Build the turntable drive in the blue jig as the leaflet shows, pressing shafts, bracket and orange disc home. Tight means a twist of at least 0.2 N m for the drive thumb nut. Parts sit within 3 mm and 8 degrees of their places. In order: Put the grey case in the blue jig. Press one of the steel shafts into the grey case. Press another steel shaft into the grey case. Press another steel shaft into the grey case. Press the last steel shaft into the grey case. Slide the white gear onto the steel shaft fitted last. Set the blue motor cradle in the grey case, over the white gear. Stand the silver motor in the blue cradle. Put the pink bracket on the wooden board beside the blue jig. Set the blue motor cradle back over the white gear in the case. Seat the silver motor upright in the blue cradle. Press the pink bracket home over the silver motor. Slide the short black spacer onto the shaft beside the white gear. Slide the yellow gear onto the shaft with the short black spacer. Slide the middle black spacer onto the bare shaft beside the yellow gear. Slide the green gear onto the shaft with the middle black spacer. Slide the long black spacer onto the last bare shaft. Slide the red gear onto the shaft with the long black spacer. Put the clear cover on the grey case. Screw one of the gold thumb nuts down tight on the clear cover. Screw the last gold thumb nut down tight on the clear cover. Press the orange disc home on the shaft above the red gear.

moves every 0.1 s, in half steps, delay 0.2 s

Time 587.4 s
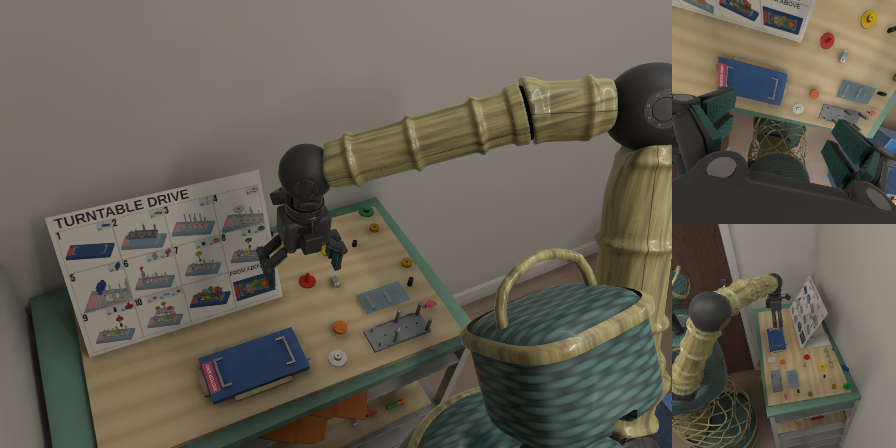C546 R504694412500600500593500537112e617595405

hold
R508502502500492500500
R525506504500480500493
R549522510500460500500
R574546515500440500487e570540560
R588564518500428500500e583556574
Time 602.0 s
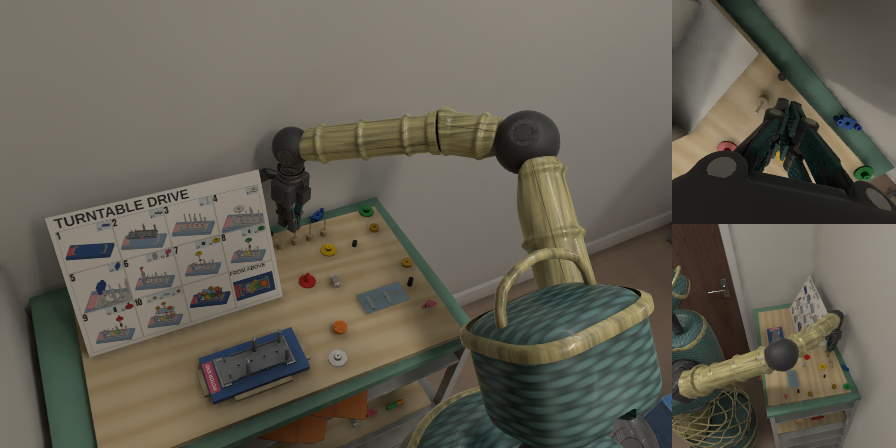C546 R496740489500600500558500581003e603644450

R503430490e513470484
R510436478
R523452449
R534470419e546454477
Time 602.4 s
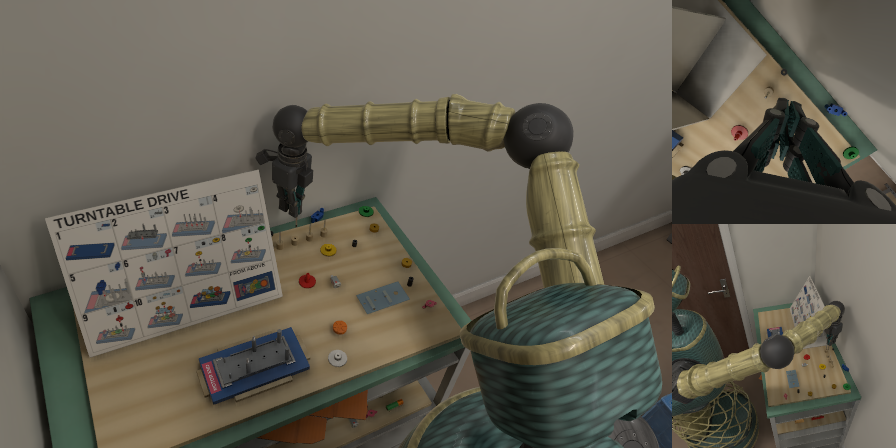C546 R498724485500600500558500581003e606637446

R532486394e545458476
R519496383e529460475
R497502378e503464472
R482502377498498499500e483466473
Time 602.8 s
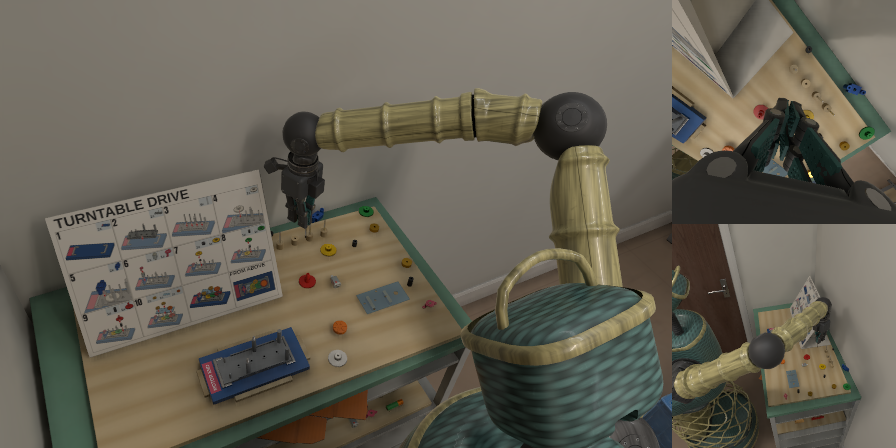C546 R503722463500600501558500581003e615628440

R473502377e470468471
R472502378e464470469
R470500377e461472468
R471500380498498499500e457472466
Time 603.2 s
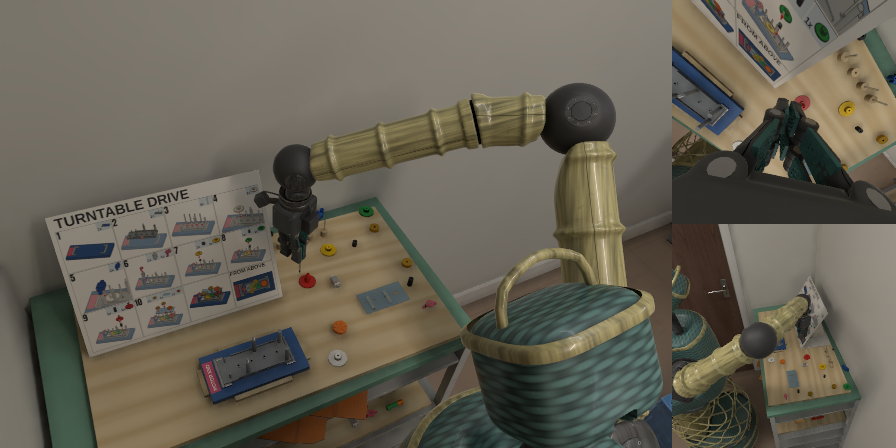C546 R498722440500600501557499582003e610620434

R471504380e453474466
R472512383e450478466
R477536408e449492477
R486562438e450508491
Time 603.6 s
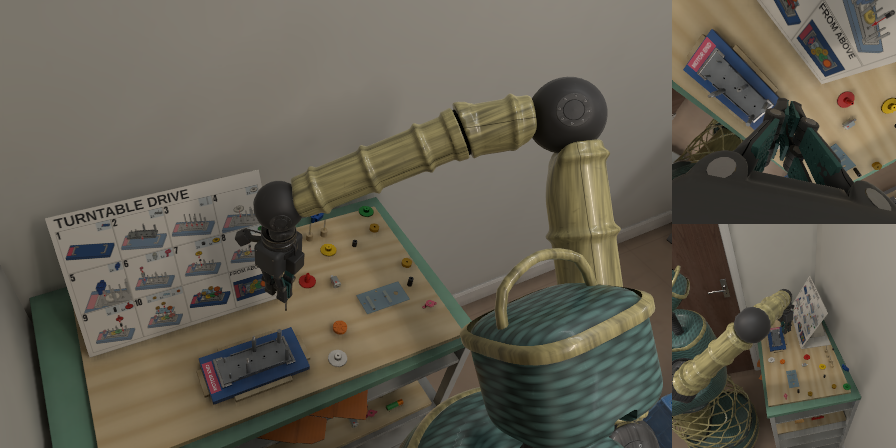C546 R491723412500600501557499582003e600614426

R493570471e460518503
R498558492e473518508
R499532497
hold
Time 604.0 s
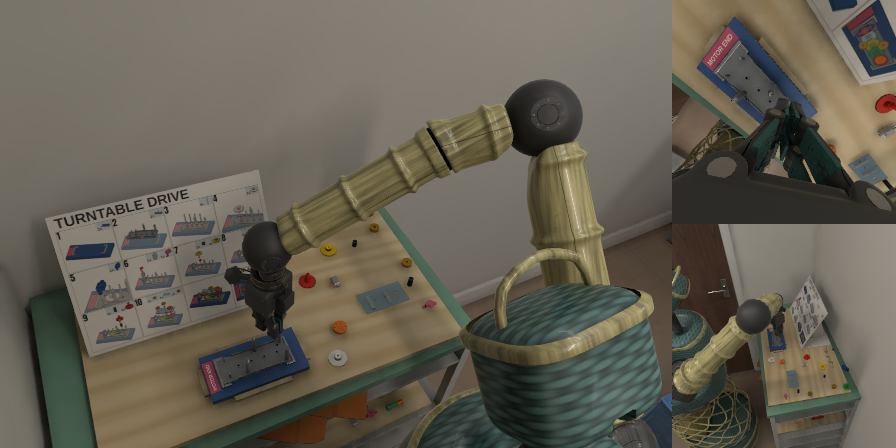C546 R490736406500600500557500582003e591616425

R500500500
hold
hold
hold
R500500500
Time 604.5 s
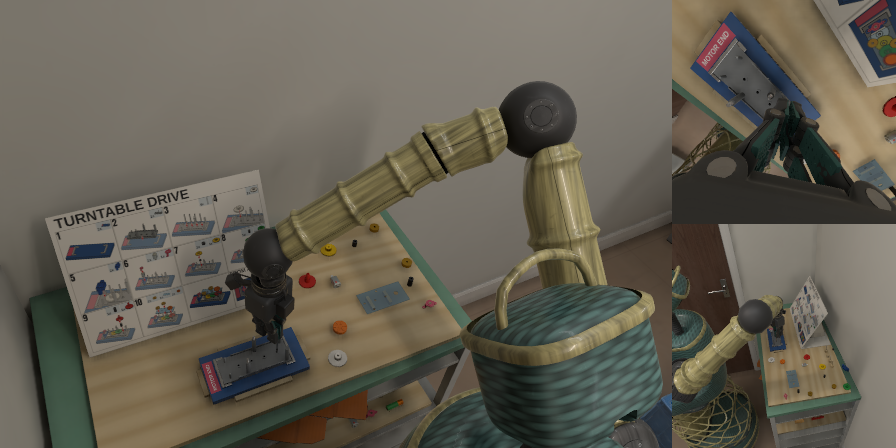C546 R490737406500600500556500583003e591617425

R500502500
R500506500
R500508500
R500508500
R500506500
R500506500
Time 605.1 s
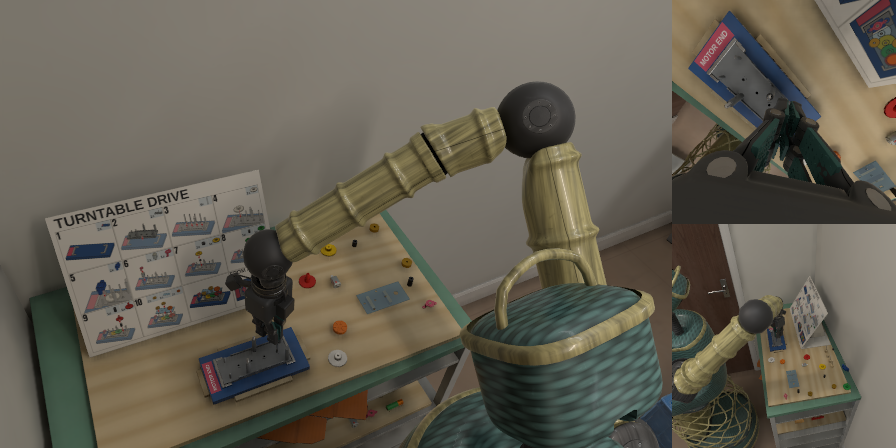C546 R490738406500600500556500583003e590617425

R500506500
hold
R499502497
hold
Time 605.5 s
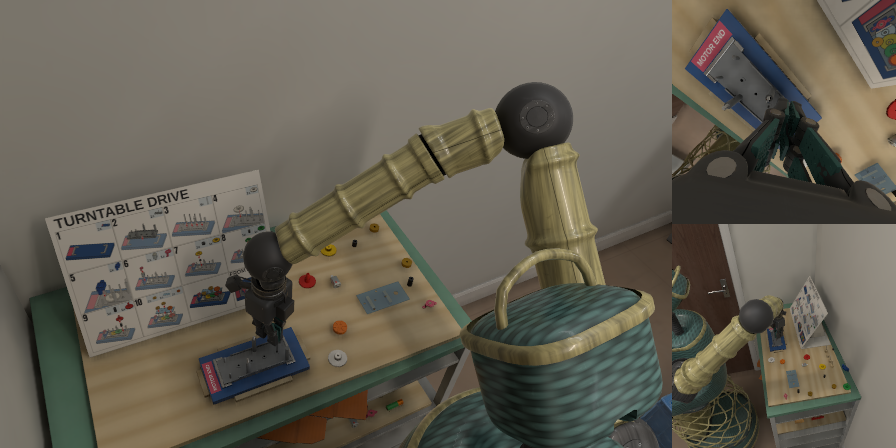C546 R490739406500600500556500583003e589617426

R500500500
hold
R500500500
R500504500
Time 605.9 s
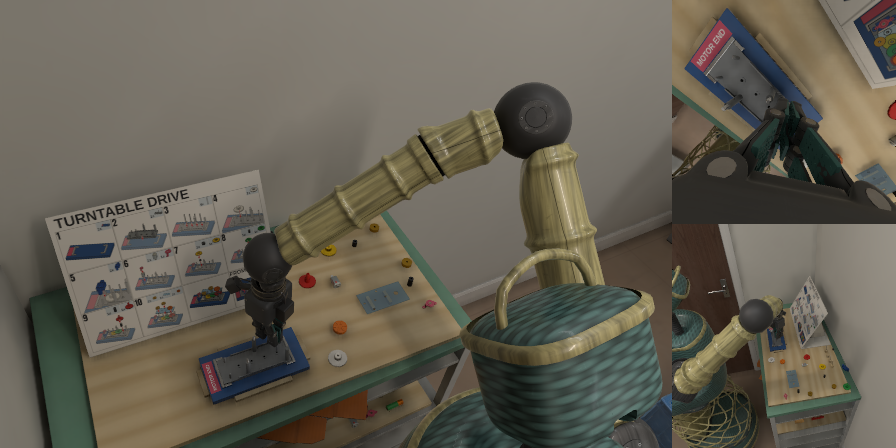C546 R490739406500600500556500583003e589617426

R500510500
R500512500
R500516500
hold
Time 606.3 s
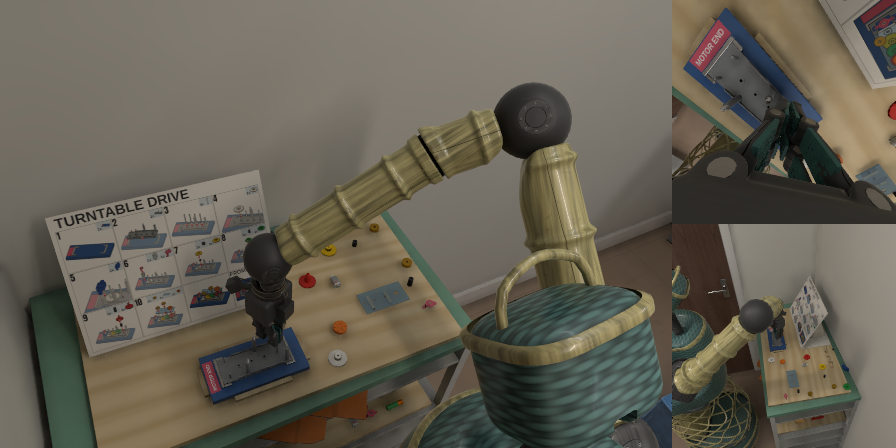C546 R490740406500600500556500583003e589618426

hold
R500508500
R500502500
R500500500
R500500500500500500510
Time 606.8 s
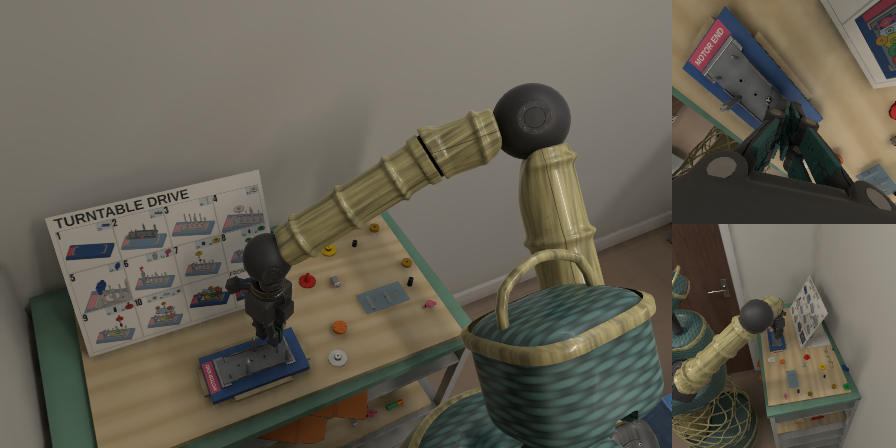C546 R490740406500600500557500583003e589617425

R500500500500500500503
R500496500e503502504
R501472503500498500500e515496501
R505452512500496500500e530490503
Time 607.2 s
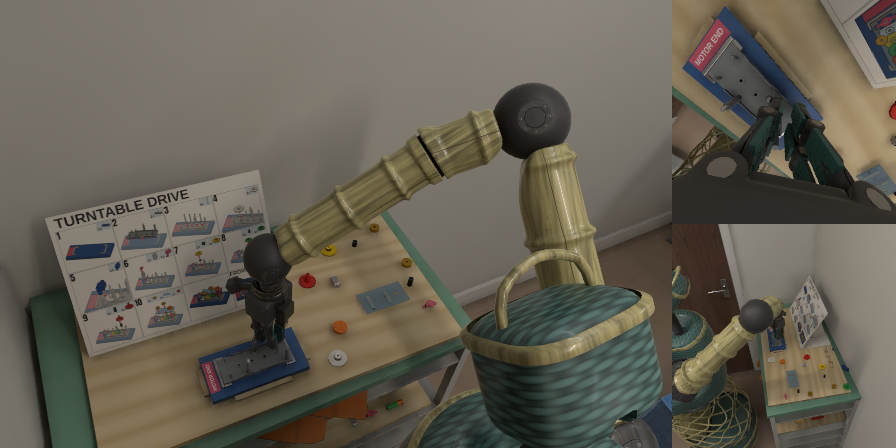C546 R490740406500600500556500583008e589618426

R524460549500488500500e552502521
R541484588500478500500e569524544
R548500614500472500500e577540555
R547504620500472500505e574544553
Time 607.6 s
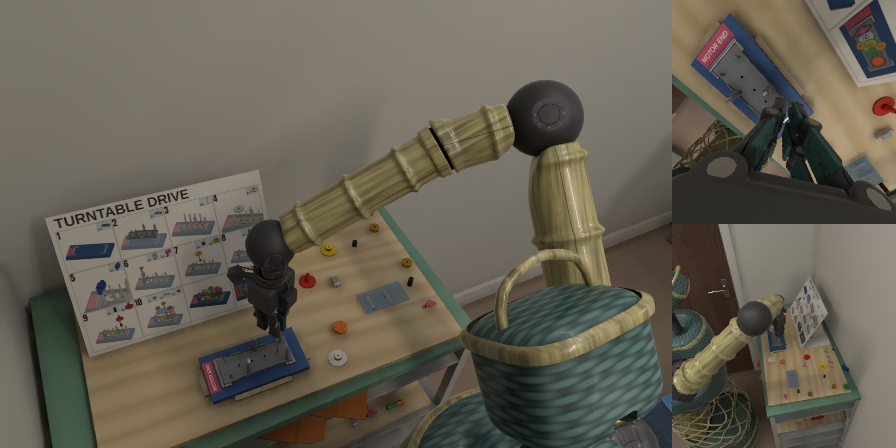C546 R494733416500600500549500587008e600619430

R535504621500474500500e560544548
R524502624502476501510e545544542
R513504627503480499500e530546537
R507504631503482499503e518548535
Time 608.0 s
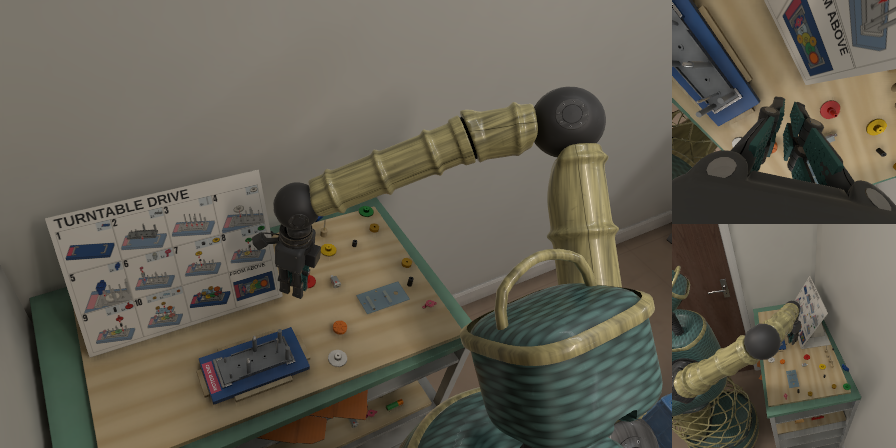C546 R502733439500600499533501594017e613628441

R501502630500484500500e508546532
R498502631500484500500e500544530
R499502629502482501500e495546527
R499504620502484501509e490542522
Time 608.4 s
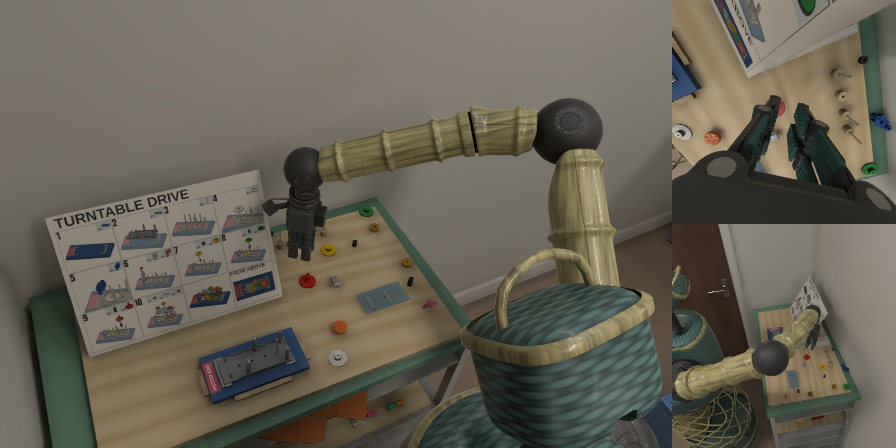C546 R504734467500600499520501598021e616639448

R498512588503488499500e488536518
R497520553504494500500
R497516523
R497504505502498501500
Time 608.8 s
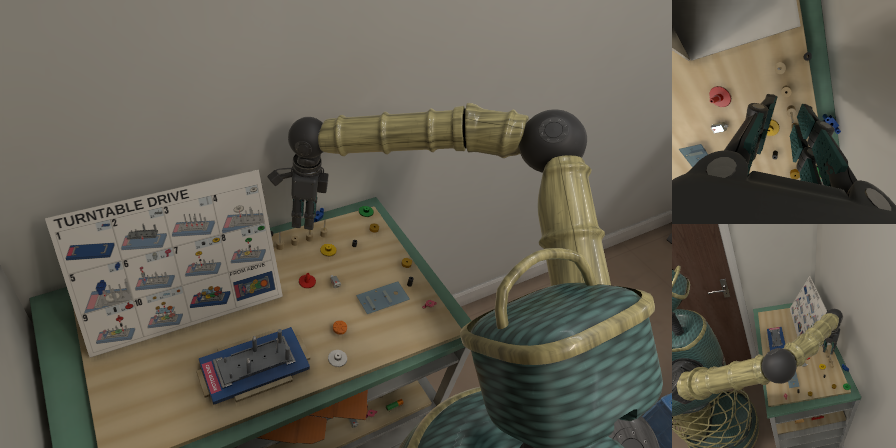C546 R505736489501600499510501599030e614647453

hold
hold
hold
hold
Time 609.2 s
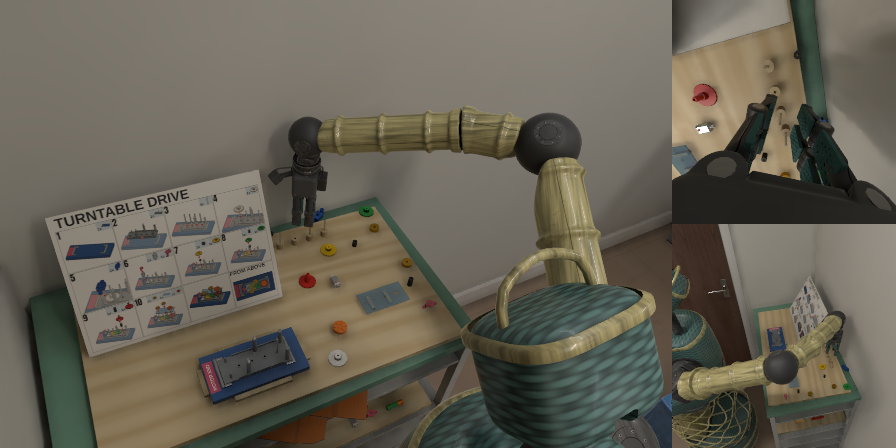C546 R505738491500600500509500600030e614648453

R500518500500502500487
R500538500500502500483
R500538500500500500500
R500524500
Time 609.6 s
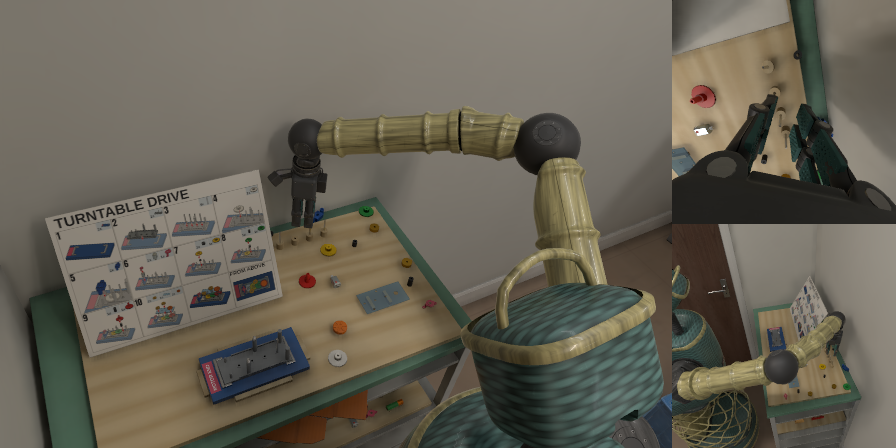C546 R505742491500600500510500600013e613649453

hold
hold
R500500500500500500487
hold
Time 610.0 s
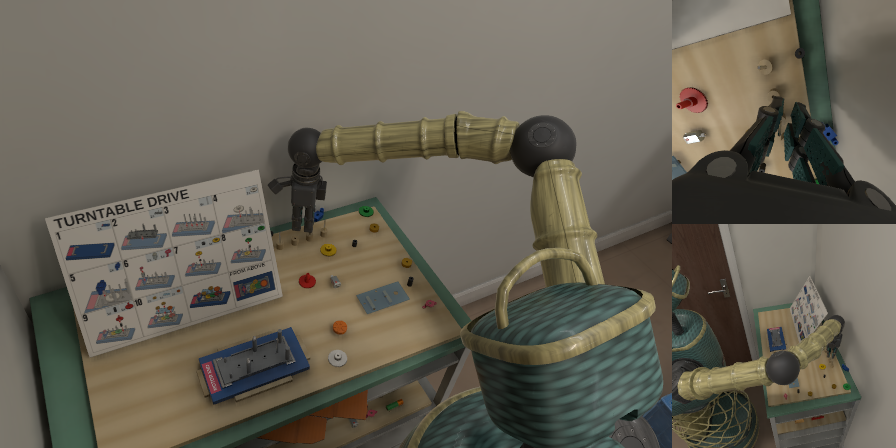C546 R505745491500600500509500600010e613650454

hold
hold
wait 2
R498474499e504494497
R498448499e506484492
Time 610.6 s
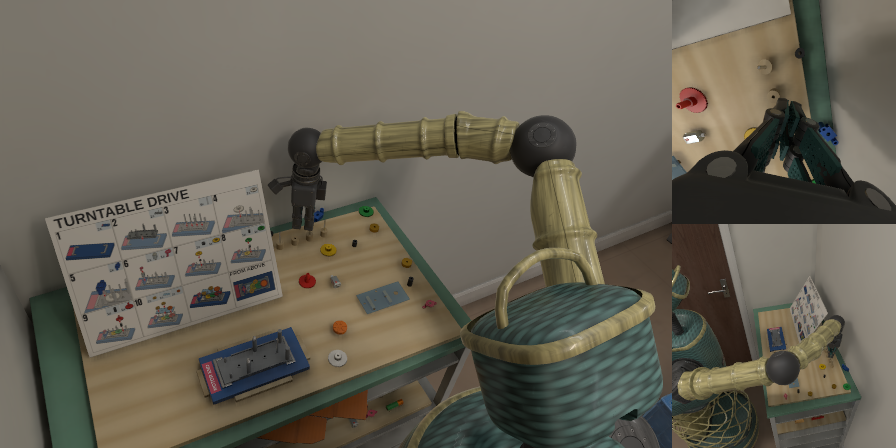C546 R505745491500600500509500600003e613650454

R500430500e507474488
R500430496e506470485
R496430486e504468484
R492438468501498498500e502468483
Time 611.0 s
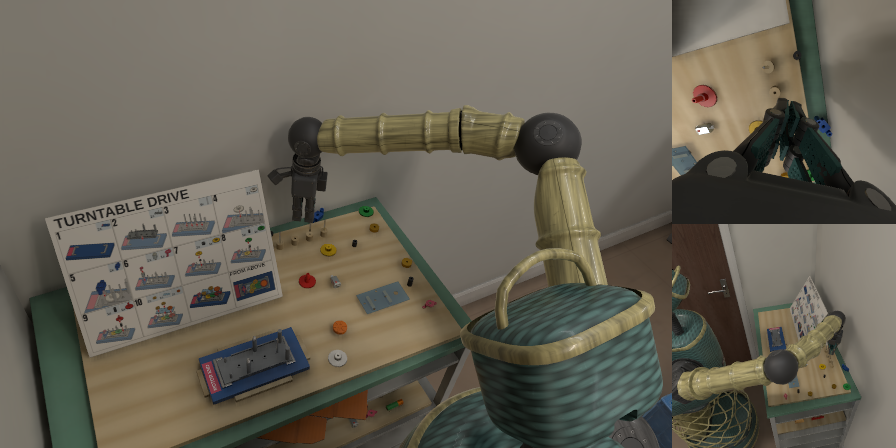C546 R505734491500600500509500600003e615645452

R484456432501494498500e500466479
R475476398500492500500e495466479
R471490380500492500500e489468478
R472498374498492499500e484470480
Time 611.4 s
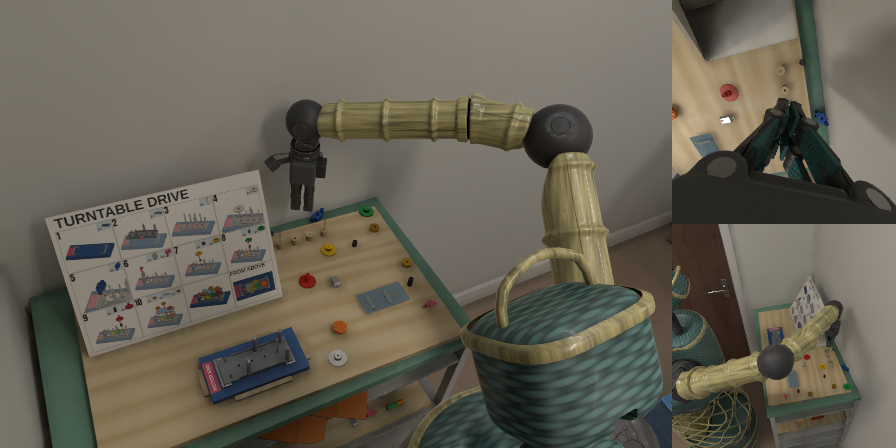C546 R502723480500600501507499600003e615638447

R472502374498490499500e477472479
R472500374498490499500e473472479
R470500373497490501500e468474476
R470500373497492501500e464474474
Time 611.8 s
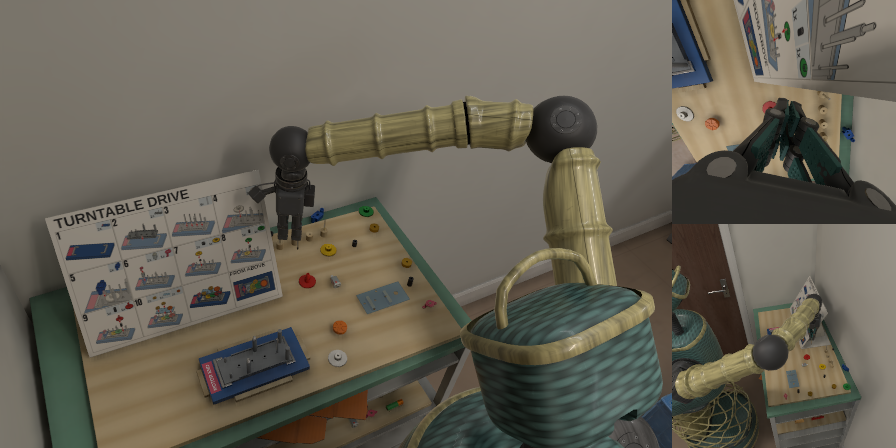C546 R495722451501600501499499600003e610631442

R470502373498492499500e458476473
R470500373498490499500e453476473
R470502373498490499500e450478471
R472508378499492502500e448482470
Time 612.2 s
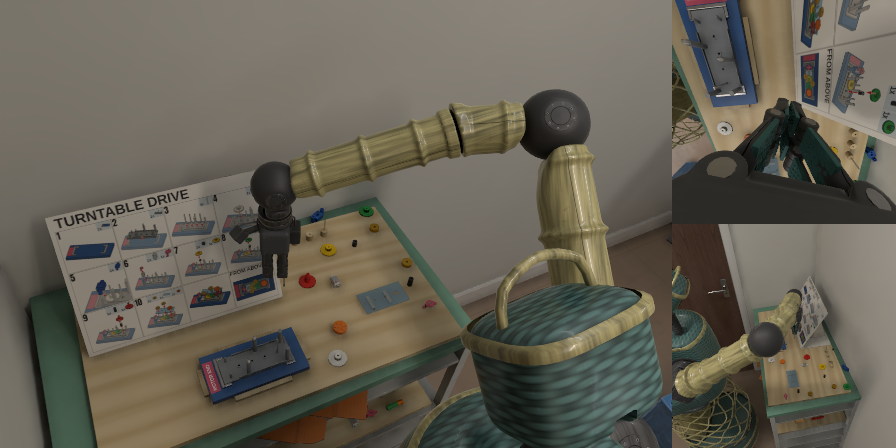C546 R489722427501600501493499600003e601625436

R476534401499494502500
R482558427497494501500
R491568461
R498558487e475522509
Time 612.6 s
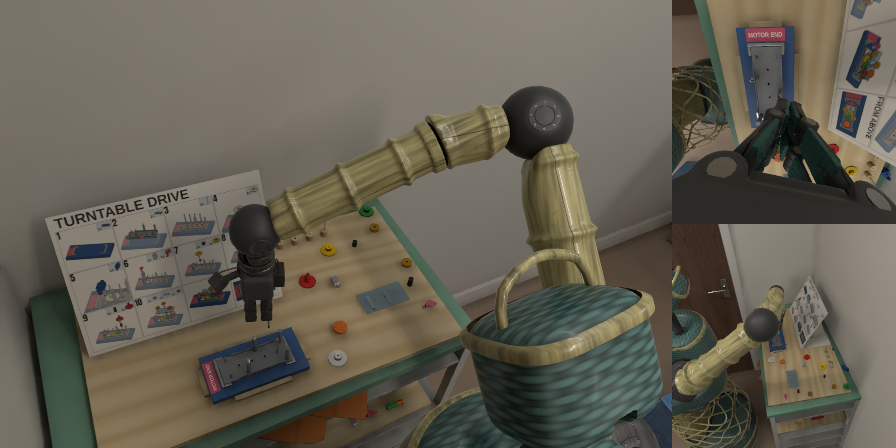C546 R483728402500600501487500599003e589623431

R501534498e488516510
Re495508504
hold
hold
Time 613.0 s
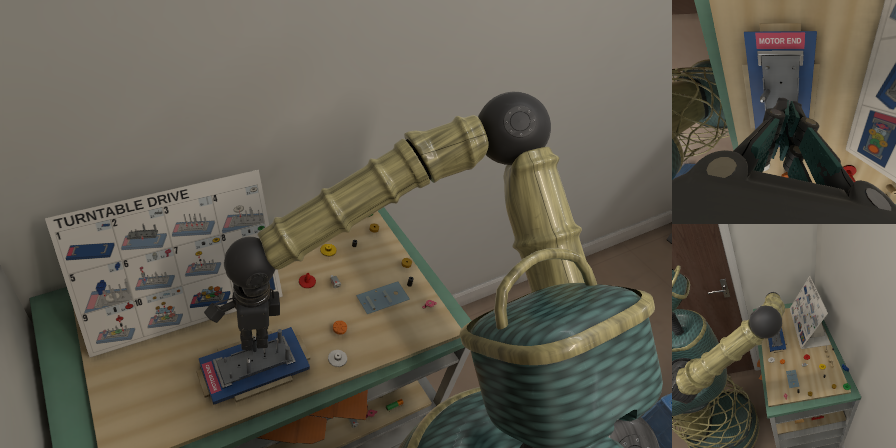C546 R483737400500600500486500599003e586626432

R500502500
R500504500
R500506500
R500506500
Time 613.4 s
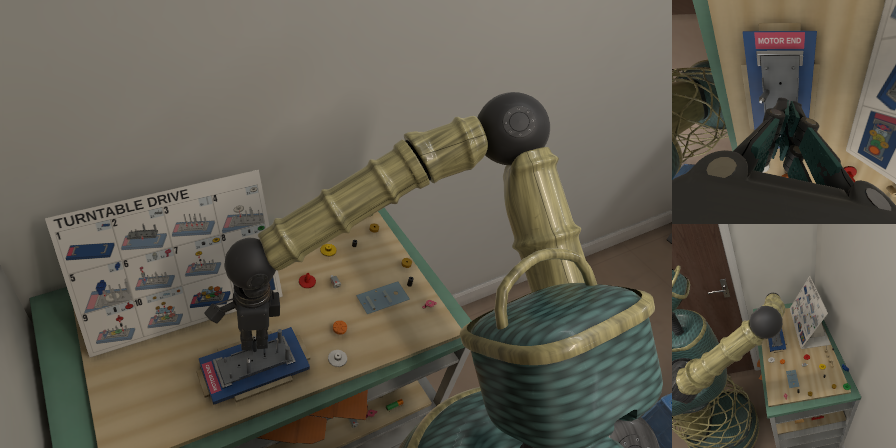C546 R483737400500600500486500599003e586626432

R500506500
R500506500
R500508500
R500506500
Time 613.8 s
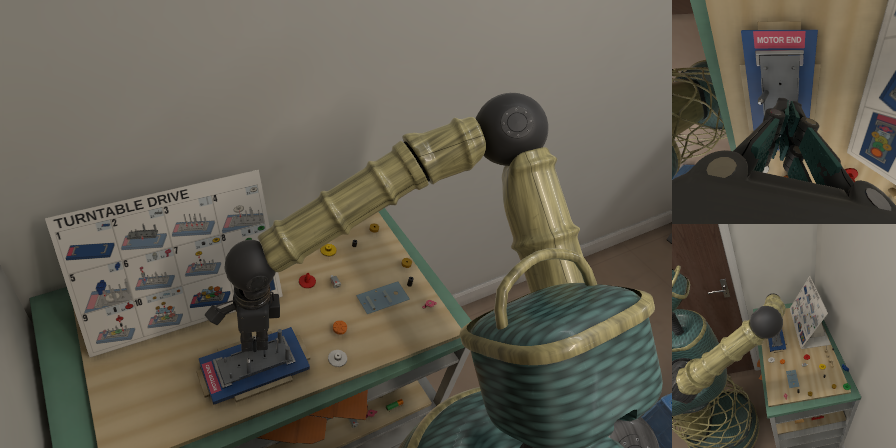C546 R483739400500600500486500599003e585626432

R500504500
hold
hold
hold
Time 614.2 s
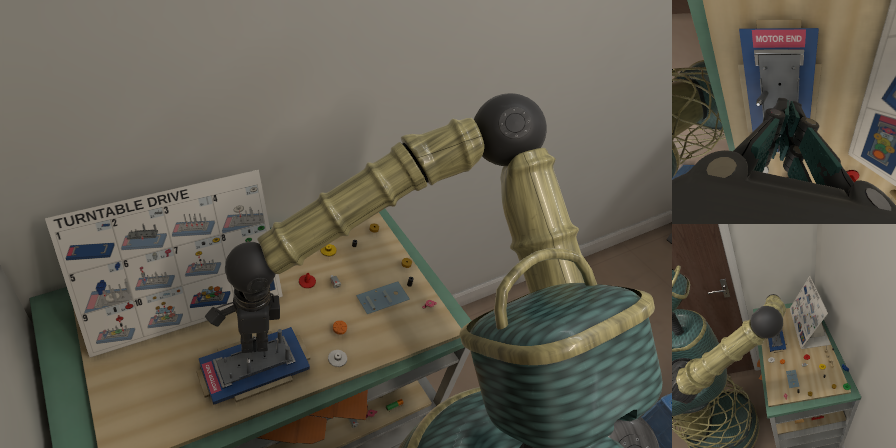C546 R483740400500600500486500599003e585627432

R500504500
R500508500
R500512500
R500516500
hold
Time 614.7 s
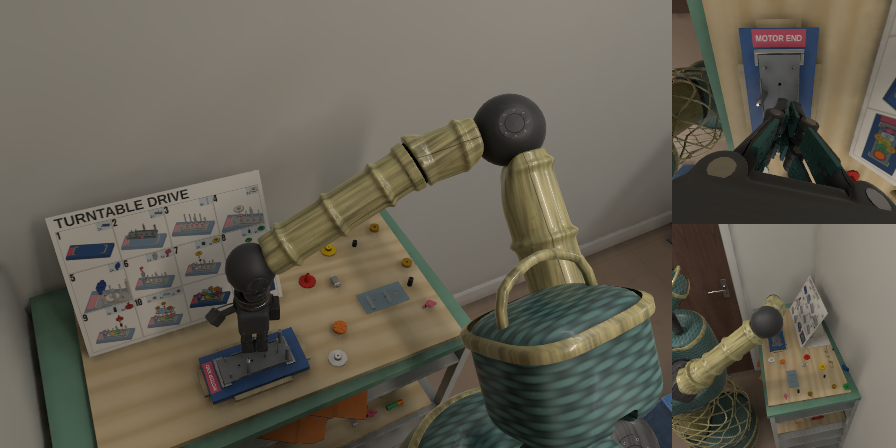C546 R483740400501600500486500599003e584627432

R500514500
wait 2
R500508500
R500502500
R500500500
R500500500500500500510
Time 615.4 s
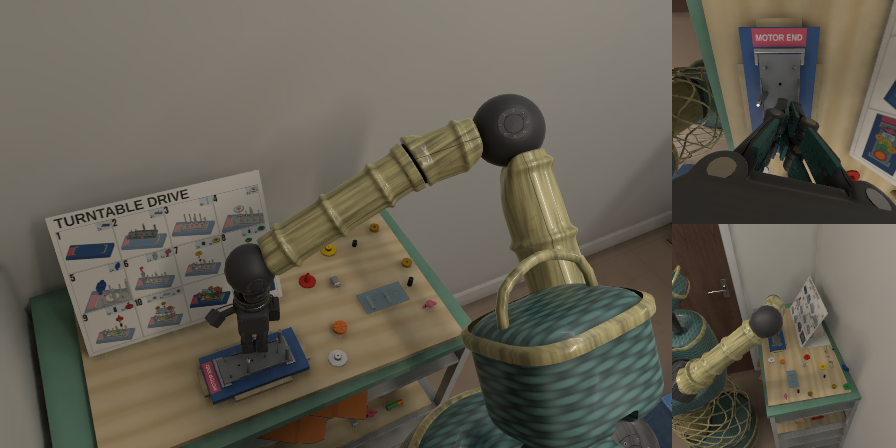C546 R483740400501600500486500599003e584627432

R500500500500500500503e500504504
R500496500e503502504
R501472503e514492499
R503450511e526484498
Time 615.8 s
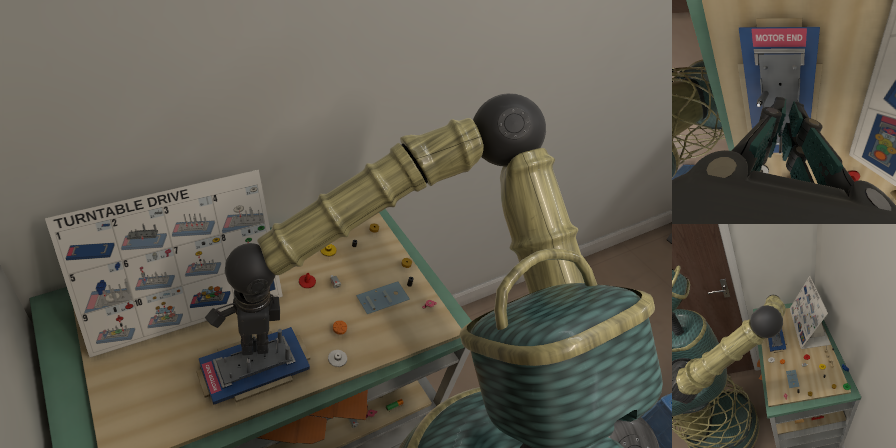C546 R483740400500600500486500599008e585627432

R516452547e545494513
R528474588500498500500e559510529
R536492615e566522538
R539496623500498500503e566526538
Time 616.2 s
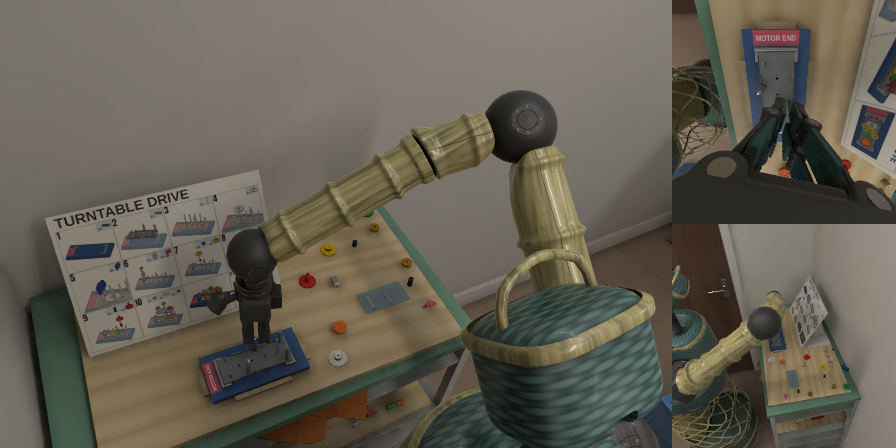C546 R486731410500600500486500599008e594626435

R537496622e563528534
R539500623502498501505e558528531
R539502623e553528528
R538498625e549528526
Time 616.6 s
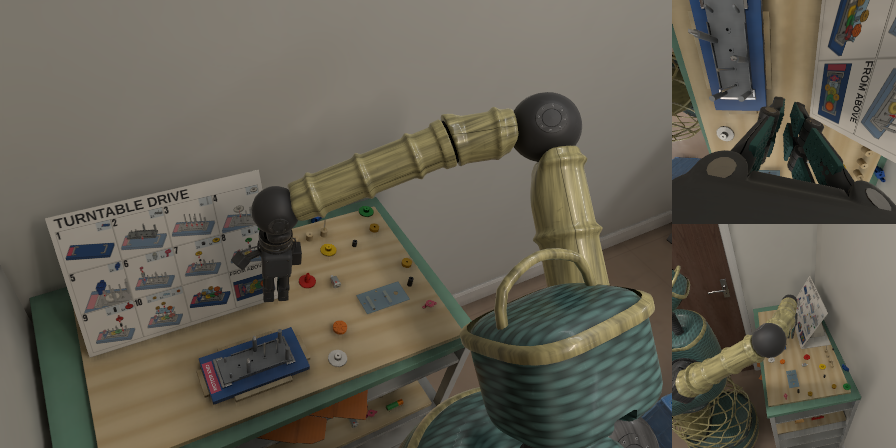C546 R495731436500600499485501599015e608632443

R539498623e544530524
R539500623501498498506e539530521
R539500623e533530520
R537500622e528530520
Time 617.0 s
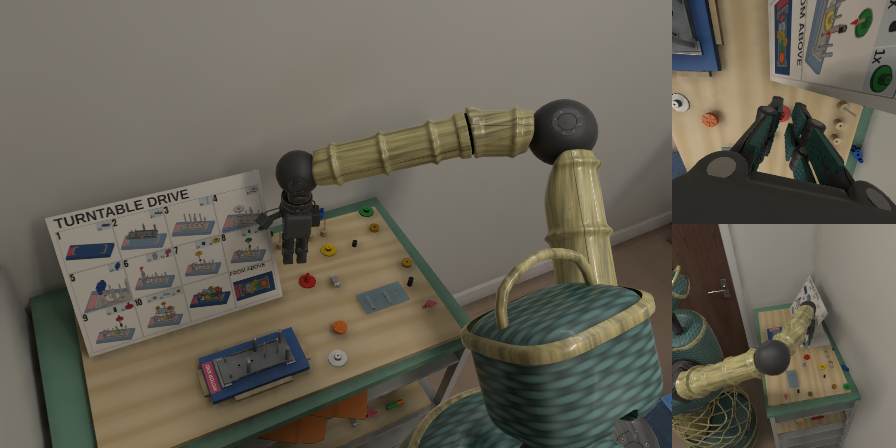C546 R504731463500600499484501599022e618639448

R537502622e522530519
R534508614502498501509e516532517
R522528578e508530515
R508540536e501526512
